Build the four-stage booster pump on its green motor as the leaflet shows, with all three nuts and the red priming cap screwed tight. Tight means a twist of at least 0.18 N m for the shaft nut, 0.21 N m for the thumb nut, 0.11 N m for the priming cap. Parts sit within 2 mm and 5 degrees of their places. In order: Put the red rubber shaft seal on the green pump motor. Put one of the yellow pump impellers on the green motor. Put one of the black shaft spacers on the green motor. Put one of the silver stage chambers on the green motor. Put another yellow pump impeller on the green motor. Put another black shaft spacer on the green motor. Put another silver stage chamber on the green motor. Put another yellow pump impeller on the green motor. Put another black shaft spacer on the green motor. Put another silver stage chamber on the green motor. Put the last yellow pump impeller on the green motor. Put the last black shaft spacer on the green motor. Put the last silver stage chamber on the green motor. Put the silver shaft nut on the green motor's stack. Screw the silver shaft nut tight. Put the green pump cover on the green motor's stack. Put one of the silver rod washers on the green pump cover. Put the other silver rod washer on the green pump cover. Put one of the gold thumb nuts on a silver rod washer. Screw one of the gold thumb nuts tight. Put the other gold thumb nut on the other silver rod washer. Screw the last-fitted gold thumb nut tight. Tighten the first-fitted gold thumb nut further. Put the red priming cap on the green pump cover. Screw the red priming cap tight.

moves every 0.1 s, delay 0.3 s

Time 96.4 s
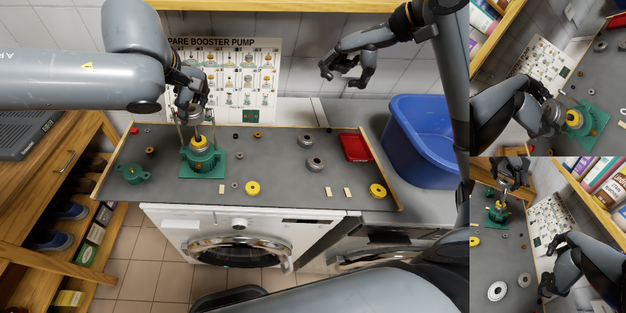C551 R562572360500600500426500568020t517521608i526571609m506544574r487540566e609583284 L474580347488599505461500408050t517491624i526423625m506424625r486457556e393523273 E488552

L501507503
L500508501
L500512500
L500518499
L500527500e500509505
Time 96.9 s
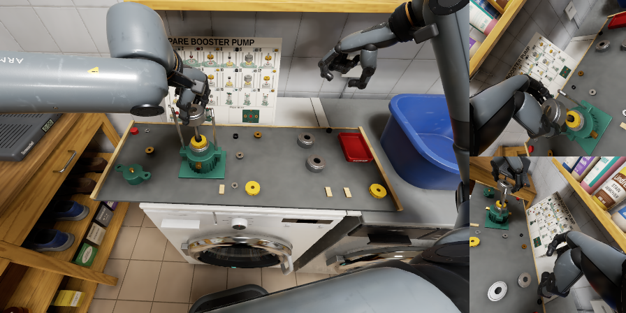C551 R562572360500600500426500568020t517521608i526571609m506544574r487540566e609583284 L474582348488599506462501407050t517491624i526423625m506424625r486457556e394524274 E488552

L500533500500501499500
L500533500
L499528500499500500500
L499520500
L500513499
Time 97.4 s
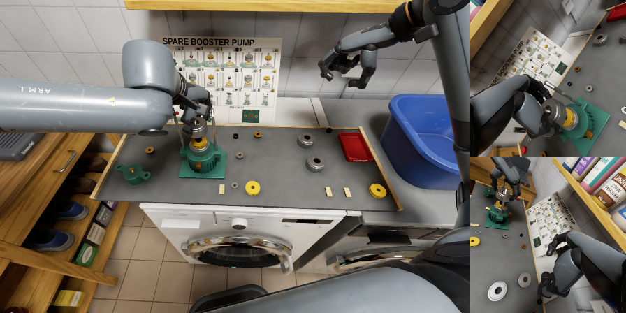C551 R562572360500600500426500568020t517521608i526571609m506544574r487540566e609583284 L474594348488599506462501408050t517491624i526423625m506424625r486457556e393529276 E488552

L501508500
L500506500
hold
L500501500
hold
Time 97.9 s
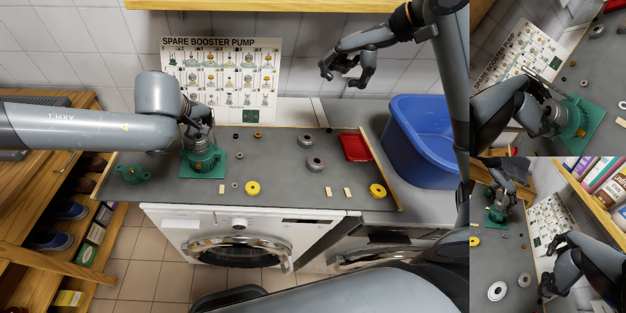C551 R562572360500600500426500568020t517521608i526571609m506544574r487540566e609583284 L474605349488599505462500408050t517491624i526423625m506424625r486457556e393535279 E488552

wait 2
Lt501494500i500503500m500503500
Lt499500500i500501500m500501500
Lt500501500i500499500m500499500
Lt500502500i500498500m500498500
Lt500502500i500497500m500497500
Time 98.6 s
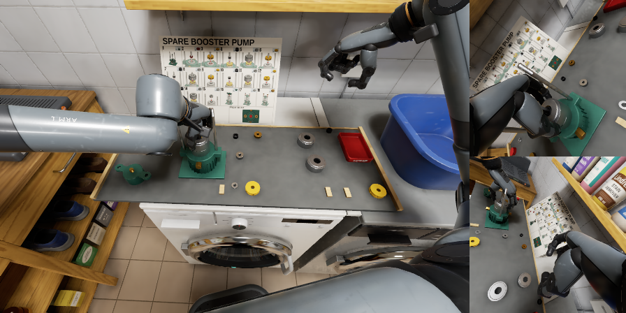C551 R562572360500600500426500568020t517521608i526571609m506544574r487540566e609583284 L474606349488599505462500408051t517491624i526423625m506424625r486457556e393535279 E488552

Lt500502500i500497500m500497500
Lt500506500i501491500m500490500r500501504
Lt500504500r500501505
Lt500501500r500501505
Lt500498500r500501505
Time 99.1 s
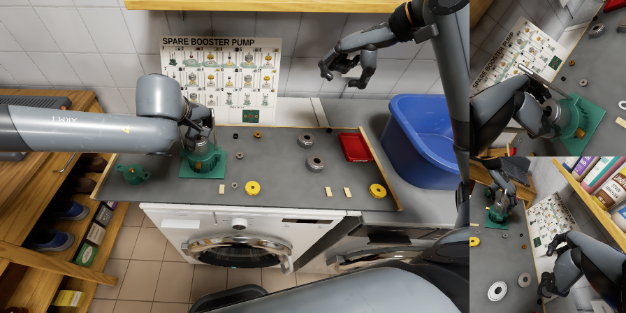C551 R562572360500600500426500568020t517521608i526571609m506544574r487540566e609583284 L474606349488599505462500408058t517494624i527419625m506420625r486457556e393535279 E488552

L500493500r500501505
L500482500r500501504e500487496
L500469500500500499500
L500460499r500500501
L504456496499502500500r500500501
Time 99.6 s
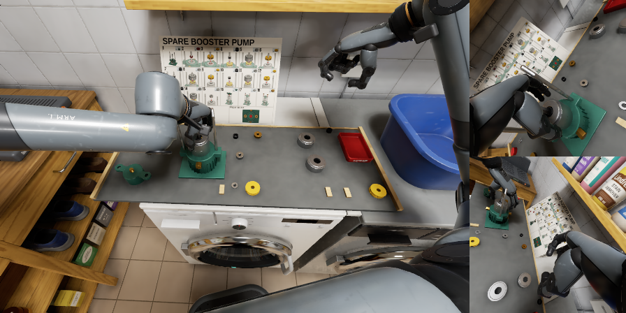C551 R562572360500600500426500568020t517521608i526571609m506544574r487540566e609583284 L474604349488599505462500408067t517496624i527412625m506412625r487459565e393535279 E488552

L510456493499505500500
L521468487499507499500e507482497
L533486480499509499500
L539504476499511499500
L539517475499512499500
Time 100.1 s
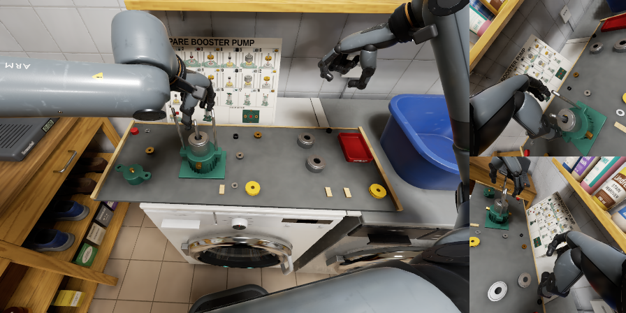C551 R562572360500600500426500568020t517521608i526571609m506544574r487540566e609583284 L477582346490599505457500410067t517495624i527412625m506412625r487460567e394525275 E488552

L536526477499512499500
L533531479499512499500
L530535481499513498500e514517518
L526538483499513498500e511520516
L522542485499513498500e511527516
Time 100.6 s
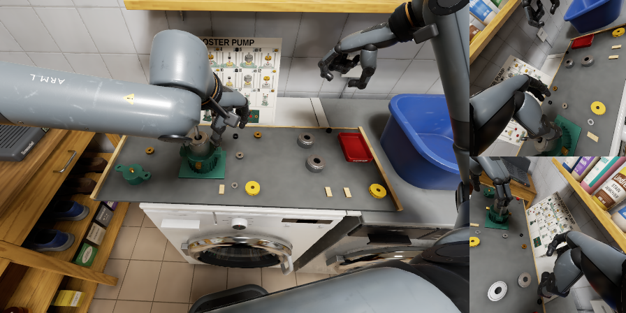C551 R562572360500600500426500568020t517521608i526571609m506544574r487540566e609583284 L497589334492600505440499420067t517495624i527412625m506412625r487460567e400524281 E488552

L518545488499512498500e508529514
L514545491500511498500
L510543494500509498500
L506537496500507499500
L502529498500505499500
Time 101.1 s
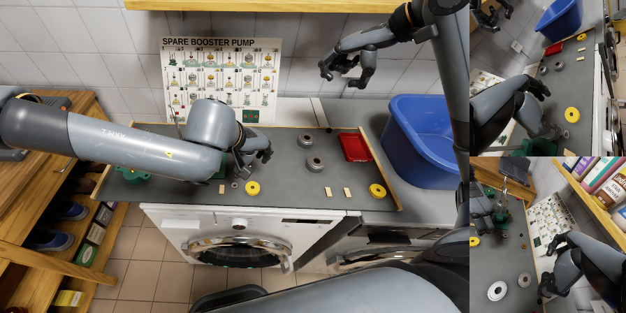C551 R562572360500600500426500568020t517521608i526571609m506544574r487540566e609583284 L510611326495600505422499437067t517495624i527412625m506412625r487460567e407536290 E488552

L500519499500503499500
L500508499
hold
hold
hold
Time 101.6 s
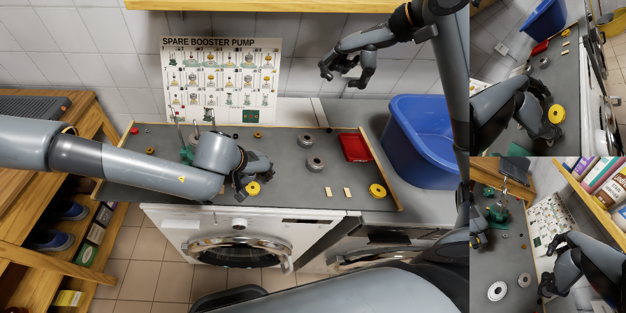C551 R562572360500600500426500568020t517521608i526571609m506544574r487540566e609583284 L512627325497600505416500445067t517495624i527412625m506412625r487460567e409550293 E488552

L500506500
L500511500501499500500
L500513499e502508501
L499511500500500500500e503505502
L500509500
L500507500
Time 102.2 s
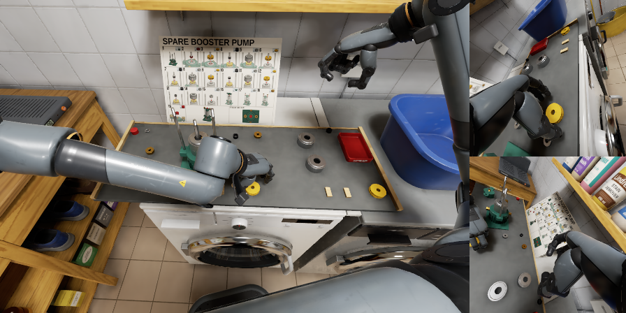C551 R562572360500600500426500568020t517521608i526571609m506544574r487540566e609583284 L512630325497600506417501445067t517495624i527412625m506412625r487460567e409552293 E488552

hold
hold
L500500500t500498500i500503500m500503500
L500499500t500495500i500505500m500505500
hold
Lt500496500i500505500m500505500
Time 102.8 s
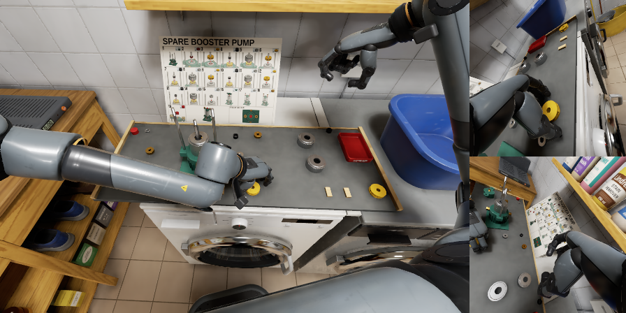C551 R562572360500600500426500568020t517521608i526571609m506544574r487540566e609583285 L512634325497600505417501445067t517495624i527412625m506412625r487460567e409555293 E488552

Lt500496500i500505500m500505500
Lt500496500i500505500m500505500
Lt500496500i500505500m500506500
Lt500496500i500505500m500506500
Lt500496500i500505500m500506500
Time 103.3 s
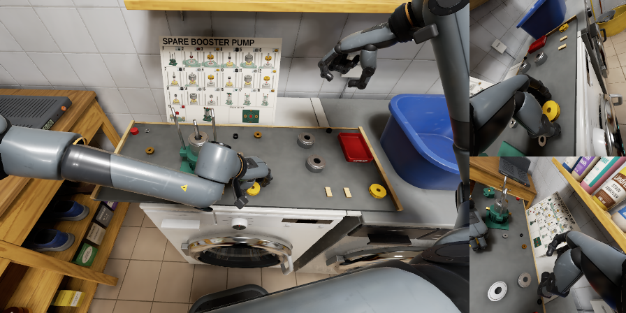C551 R562572360500600500426500568020t517521608i526571609m506544574r487540566e609583284 L512634325497600505417500445053t517489624i527419625m506420625r487460567e409555293 E488552

Lt500496500i500505500m500506500
L500499500t500496500i500505500m500506500
L500497500t500496500i500505500m500506500
L500489500499500500500t500501500i500505500m500501499
L500479500t500498500i500501500m500502499
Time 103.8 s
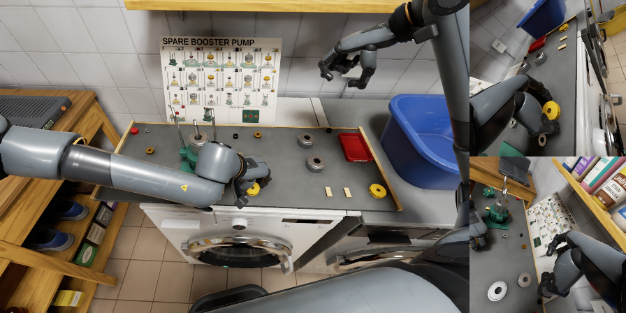C551 R562572360500600500426500568020t517521608i526571609m506544574r487540566e609583284 L512634325497600505417500445039t517484624i526427625m506428625r487460567e409555293 E488552

L499469500t500492499i500502499m500504498r500500499
L498461501500498500500t501484498i500504499m500507498r500500497
L495454503499496500500t501481496i499507498m500509497e496465493
L491451505499495500500t501483497r500500497e493461489
L488451507500494500500t501483497i499509498m500510497r500500497e490462485
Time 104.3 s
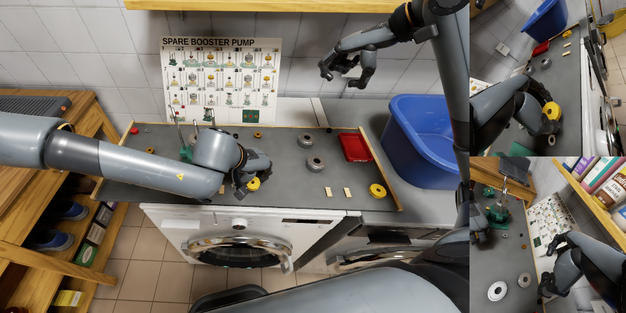C551 R562572360500600500426500568020t517521608i526571609m506544574r487540566e609583284 L512623325497600505417500444037t517484624i526430625m506430625r487460566e408548293 E488552

L484452509500493500500r500500497
L480453512500493501500r500500497
L477455514500493501500
L473459516500493501500r500499497
L470462518500493501500
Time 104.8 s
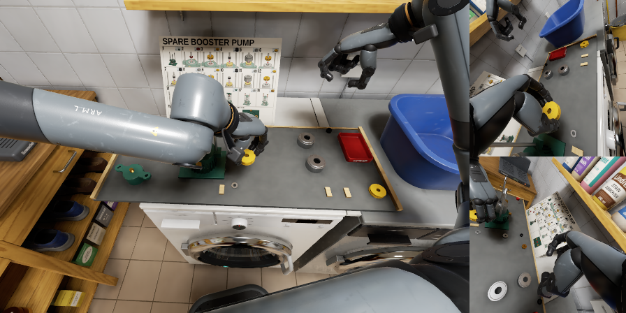C551 R562572360500600500426500568020t517521608i526571609m506544574r487540566e609583284 L506597328497600504423501436035t517482624i526430624m506431625r487460561e404529286 E488552

L466466520500493500500
L463471522500493500500r500499498e487490480
L460480524500494501500
L460492524500494501500
L469511518500495501500
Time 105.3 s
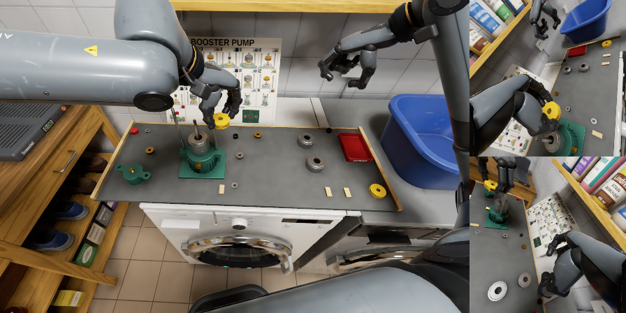C551 R562572360500600500426500568020t517521608i526571609m506544574r487540566e609583284 L489576338497600504433501426035t517482624i526430624m506431625r487459558e396520275 E488552

L481525511500497501500
L492527505
L498521501501499500500
L500512499
hold
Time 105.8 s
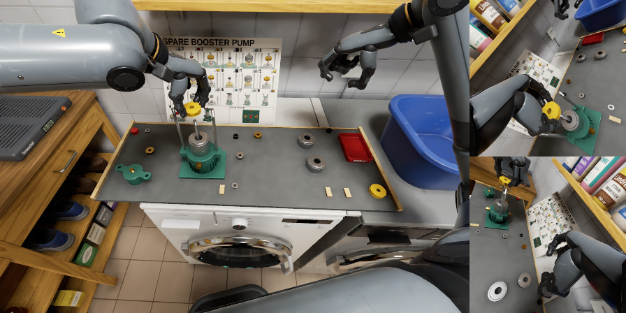C551 R562572360500600500426500568020t517521608i526571609m506544574r487540566e609583284 L474579347495600503439500421035t517482624i526430624m506431625r486458556e391522269 E488552

hold
hold
L501502502499502500500
L502504503499503499500
L502503502
